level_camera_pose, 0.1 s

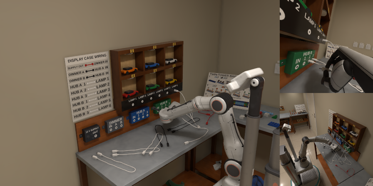R 224 746 1752, 3 71 70, 63 -56 54, 0, tips 25 52 154, 26 81 156, 9 64 89, -14 61 80, -31 59 73. Base. Camera 835, -1 31 95, 100 4 0
R556687688503571570563444554000t500500500i500500500m500500500r500500500l500500500 B500500500

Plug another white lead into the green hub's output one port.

R550688698505563577564439546000t502516492i503484491l501499500
